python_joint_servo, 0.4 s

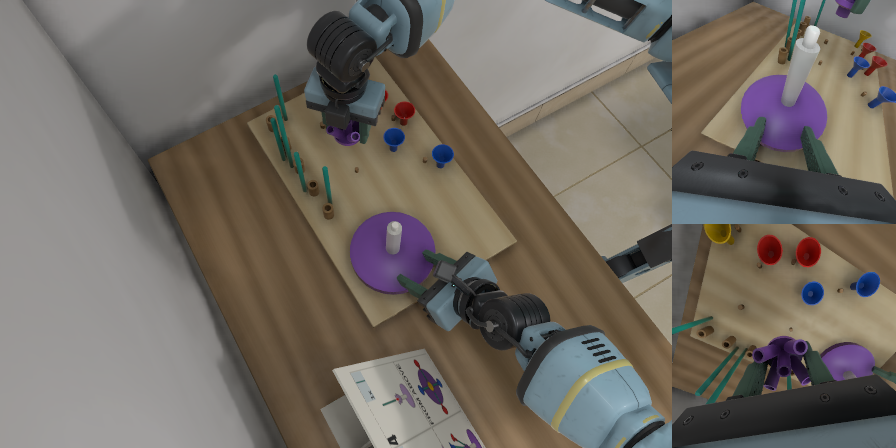R joints 134 50 -101 73 -81 93 -29, 594 -393 135, 0 0 -100, -78 62 0, 47. L joints 127 6 -117 87 68 -16 39, 560 -156 49, 33 -71 -62, -91 -41 0, 50. Torso joints 378. Base. Camera 738 106 973, -8 -38 -92, -94 33 -6
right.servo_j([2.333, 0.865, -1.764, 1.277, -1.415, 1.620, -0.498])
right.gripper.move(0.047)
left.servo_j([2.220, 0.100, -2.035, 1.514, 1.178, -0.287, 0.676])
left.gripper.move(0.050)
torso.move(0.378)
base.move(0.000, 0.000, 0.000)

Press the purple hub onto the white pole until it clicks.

right.servo_j([2.352, 0.725, -1.725, 1.333, -1.377, 1.643, -0.334])
right.gripper.move(0.036)
left.servo_j([2.212, 0.075, -2.064, 1.488, 1.214, -0.285, 0.654])
